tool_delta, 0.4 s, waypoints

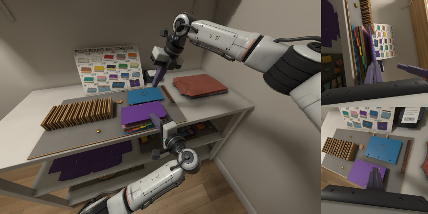R -29 262 471, -41 89 17, 85 31 44, 0. L -38 373 360, -49 13 86, -4 -99 13, 0. Base. Camera 438, 0 66 75, 100 0 0

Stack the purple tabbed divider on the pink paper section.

R500500500500500500501 L499502501500499500499 B500500500
